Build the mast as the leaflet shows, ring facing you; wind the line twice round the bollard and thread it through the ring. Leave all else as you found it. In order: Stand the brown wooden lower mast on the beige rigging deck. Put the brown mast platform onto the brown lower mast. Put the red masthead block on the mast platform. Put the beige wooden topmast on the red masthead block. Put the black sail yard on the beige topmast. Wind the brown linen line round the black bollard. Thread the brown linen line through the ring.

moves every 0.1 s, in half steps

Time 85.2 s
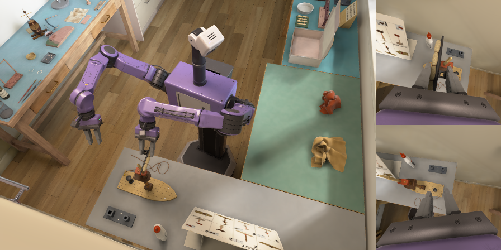C558 R380738379502587450400500496029e383709488 L438741364486581443403501524038e528699377

L474500481
L488506484500504500500
L497506489
hold
hold
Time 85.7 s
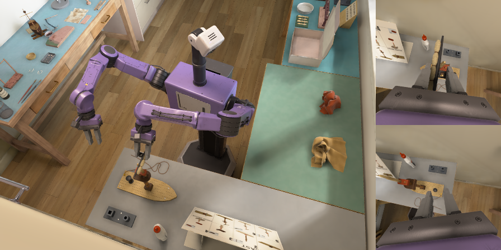C558 R380738379502587450400500496029e383709488 L435742361484581444404500528038e526700377

L500500500
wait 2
L497500495
L495500488
L489500479502500499500
L485500469
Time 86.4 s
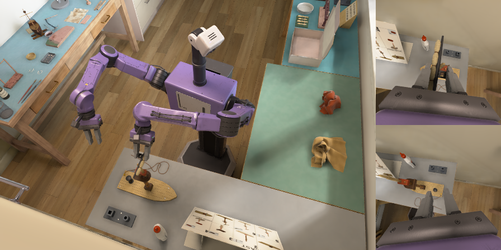C558 R380738379502587450400500496029e383709488 L434742360484582444404501528038e525701376

L484504465503500497500
L484508467503500497500
L488514476
L493516486
L498518493
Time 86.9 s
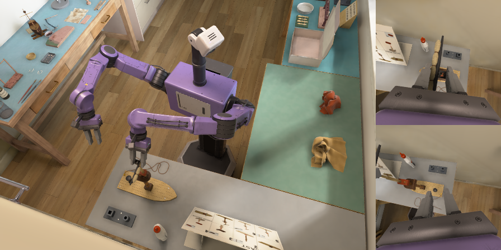C558 R380738379502587450400500496029e383709488 L431744353486583446404502528038e522704376

L501516498
L500512500
L500508500
hold
L502502501
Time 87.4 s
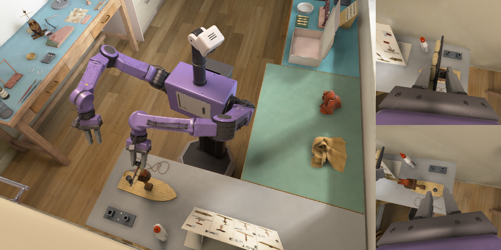C558 R380738379502587450400500496029e383709488 L431746353486583446404502528038e522705375

hold
hold
hold
L500504500
L500508500
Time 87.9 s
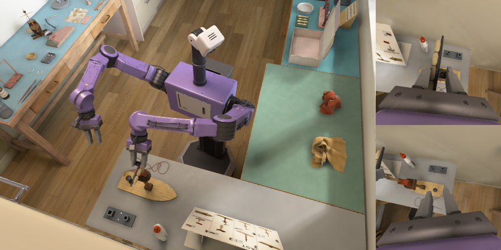C558 R380738379502587450400500496029e383709488 L431747353486583446404502528038e522705375

L500516500
L500520500
L502522501
L502520501
L500516500
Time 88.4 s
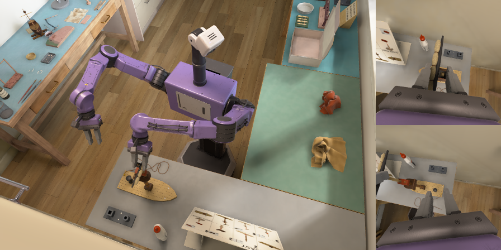C558 R380738379502587450400500496029e383709488 L431751353486583446404502528038e522706373

L500510500
hold
hold
hold
R501504502501502498517 L500500500500500500522
R501510502501506498500
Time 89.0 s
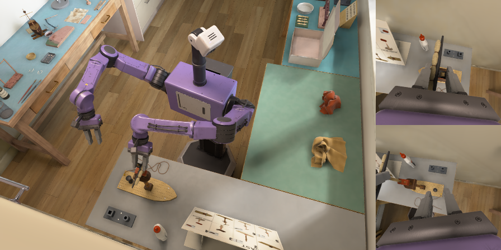C558 R380738379502587450400500496046e383709488 L431752353486583446404502528049e522707373

R504528509503516495500
R507548514506528493500 L501496502
R508574523507544487500e488524515 L504488507
R511594530510556486500e485528517 L505478514
R512608534511566482500 L506466522
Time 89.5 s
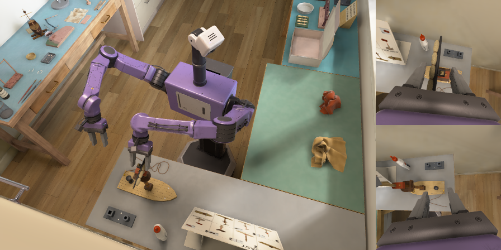C558 R381750382496589454402507521046e381712491 L431750354486583446404502528060e522706374

R513616537513570481500 L508458533500502500500
R516620540513572481500 L513456545499504502500
R516622540513574481500 L519464555497508503460
R518620540513574481500 L528488567494514509460
R518620540511574480500 L533514577491522512462
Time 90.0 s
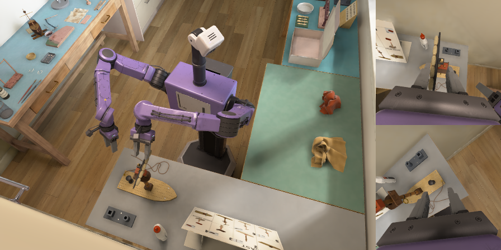C558 R384777391488594468430515570046e379716491 L434743364481582445405500533024e527701376

R518620540511574480500 L538538584488530515500
R519620538514574479500 L539554589487536517500
R519620538514574479500 L534568590485540519500
R521620539514574479500 L524576583484542523500
R521620539513574481500 L503580567481546524500
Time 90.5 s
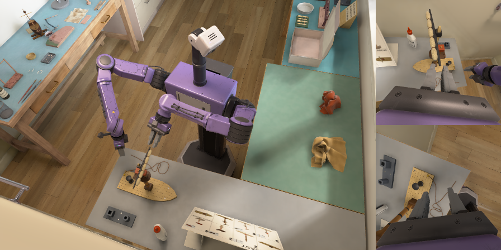C558 R389804399490598484481513597046e376721485 L442754383455570445418493557017e537703370

R521618539513572481500 L481582547481550526500
R519614536511570480500 L462586517481552526500
R520608534511566482500 L453588492481550524500
R517592529510558486500 L460590465482546522500
R513572522507546487500 L477588444482544522500
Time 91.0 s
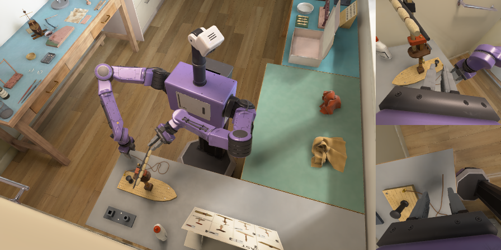C558 R393829407499600497534503594046e373730478 L435773387425551459447490584017e538716361

R509546513504530493500 L502586428484542523500
R506524508503516495500 L525582422484540523500
L541574422484538521500
L546566427482538520500
R502500501 L532554440485532517500
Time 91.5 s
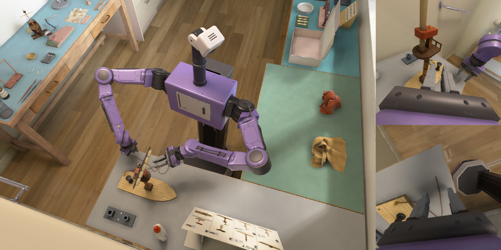C558 R394835409503600500547499588046e373733477 L439790371408533480477495597017e561740353

L517546453488526513500
L496532468492518508500
L484522481495510505500
L482510491
L486504496
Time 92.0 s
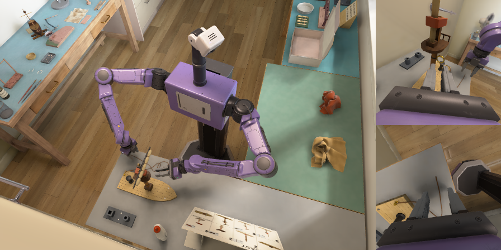C558 R394835409503600500547499588046e373733476 L439798364404526490490500600017e568752354

L494500498
hold
hold
R502504499500500500472
R504508499
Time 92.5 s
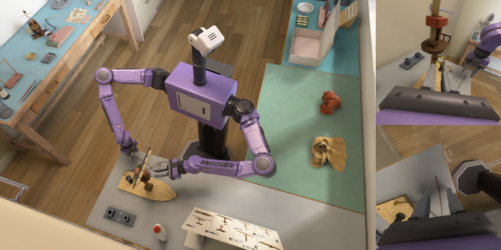C558 R395836409503600500547499588026e373733476 L438798364404526490490500599017e567752353

R507516498500502500500
R512522495
R514528493
R514530493498502499500
R511530497
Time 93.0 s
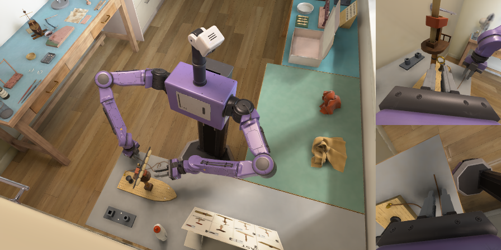C558 R397840408503600500548499588018e373735472 L438798364404526490490500599017e567752353

R507526498
R504520499
R502516501
R500512500
R500508500
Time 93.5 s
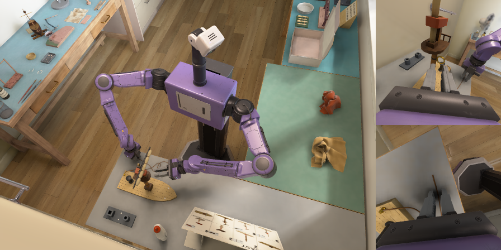C558 R398845408503600499548499588018e373737470 L438798364404526490490500599017e567752353

hold
R500504500
hold
hold
R500502500500500500482
hold
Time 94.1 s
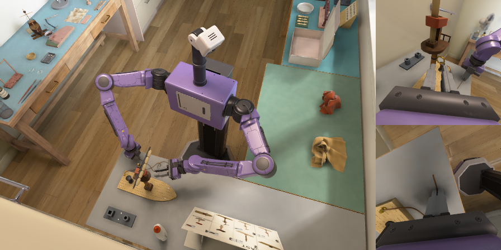C558 R398845408503600499548500588002e373737470 L438798364404526490490500599017e567752353

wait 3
R500498500
R500494500
R500486500502496501500
R500476500501488502500
R499466498502472509500
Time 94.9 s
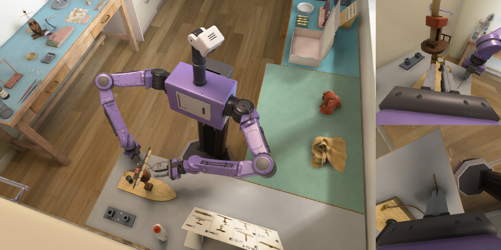C558 R398843408502600499546500589002e373736470 L438798364404526490490500599017e567752353

R500462494503454513500
R497464489503432519500
R498470485504414524500
R494476482501402527500
R494480478497396528500e522456473
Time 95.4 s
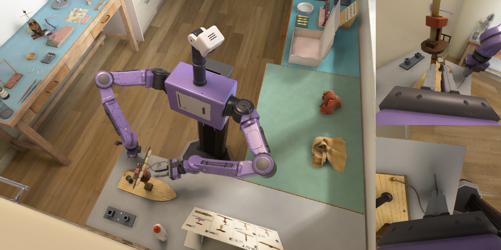C558 R397836405488599498495501600002e376728465 L438798364404526490490500599017e567752353

R493486473491394527500
R494488469487392526500
R492492467483392525500
R493496465478392521500
R491498463475394516500
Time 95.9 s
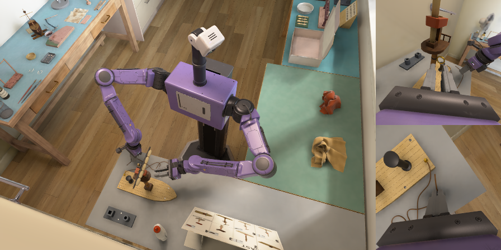C558 R395833399479595477428501569002e378722465 L438798364404526490490500599017e567752353

R492498461474394512500
R492496461473396507500e496494530
R491494463472402503500e507482506
R494494467477418500500e515474483 L500500500
R495494474482434499500
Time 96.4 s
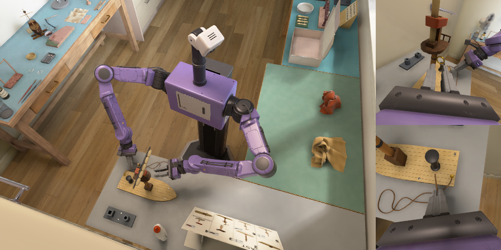C558 R393833390506585448400501490002e378720469 L438798364404526490490500599017e567752353

R496496482488456499500
R499496489492476498500
R501498496496490499500
hold
hold
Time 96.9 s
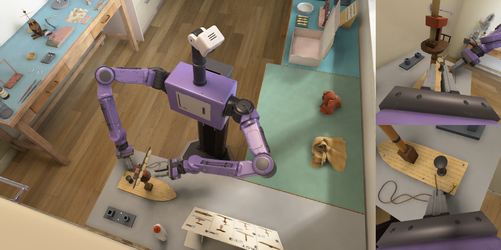C558 R393832388517582445405500470002e380718466 L438798364404526490490500599017e567752353

hold
R509500498
R518500496
R534500490
R544500481
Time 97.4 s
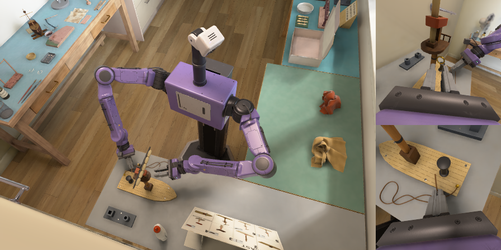C558 R396832387517582445405500470002e380719466 L438798364404526490490500599017e567752353

R554498467
R556498453
R551500439
R544500429
R529500421
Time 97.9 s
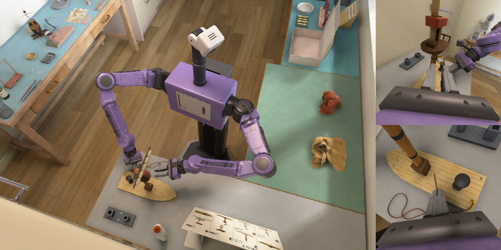C558 R407832376517582446405500470002e381722457 L438798364404526490490500599017e567752353

R515500419
R501500418
R489498418500500500500
R470498426
R455498434
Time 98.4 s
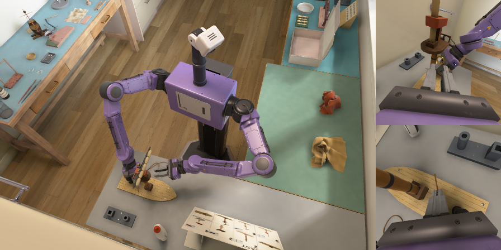C558 R408833360518582446405501470002e396719437 L438798364404526490490500599017e567752353

R441498451
R430498469
R422498492
R420500512
R427500534
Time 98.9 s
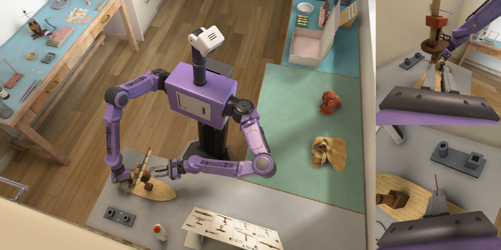C558 R392832352517582446405500470002e401721431 L438798364404526490490500599017e567752353

R435500549
R446498562
R456500571
R469500579
R482500582
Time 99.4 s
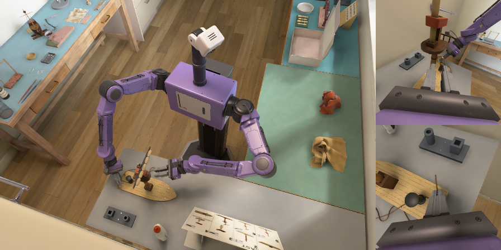C558 R380832366517582445405500470002e392720441 L438798364404526490490500599017e567752353

R496500584
R511500582
R530500576
R544500568
R558500553
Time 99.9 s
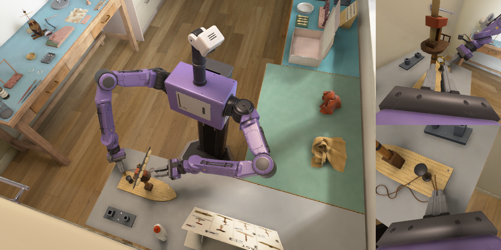C558 R382832382517582445405500470002e384716457 L438798364404526490490500599017e567752353

R569500535
R576500512
R577500491
R574500470
R568500454
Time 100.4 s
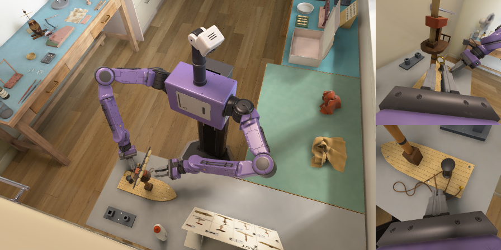C558 R399832385517582446405500470002e379720465 L438798364404526490490500599017e567752353

R557500441
R545500431
R533500424
R521500419
R507500417
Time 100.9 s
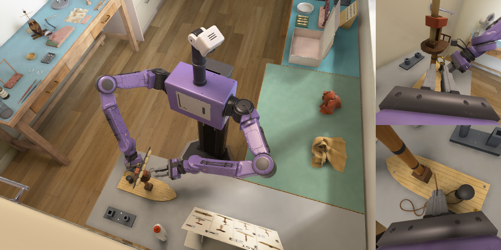C558 R408832372517582446405500470002e384722451 L438798364404526490490500599017e567752353

R493498417
R475498423
R459496429
R445496444
R434498462
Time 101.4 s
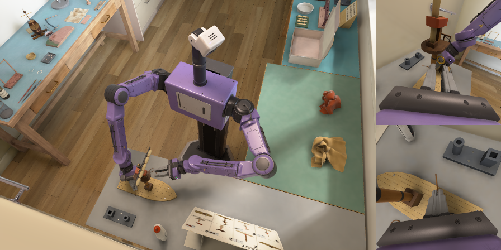C558 R403832353518582446405501470002e403719431 L438798364404526490490500599017e567752353

R423500486
R420500506
R424498528
R432500544
R443500559
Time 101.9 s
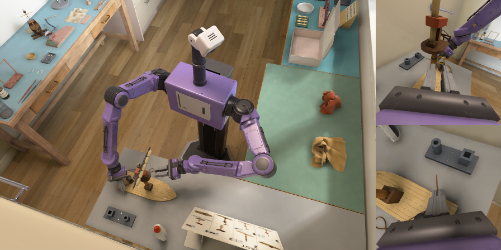C558 R388832354517582446405500470002e400721432 L438798364404526490490500599017e567752353

R452500570
R465500578
R476500583
R491500591
R503500598e465474571
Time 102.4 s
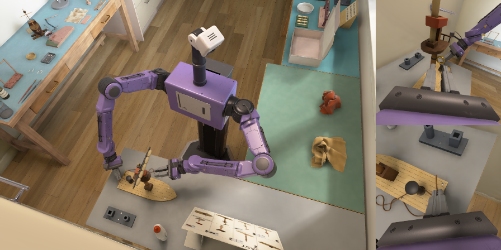C558 R379832372517582445405500470002e391717444 L438798364404526490490500599017e567752353

R513498607e466474582
R520500613e465478592
R525500616e465484602
R527500617e469488608
R526500619e477492612
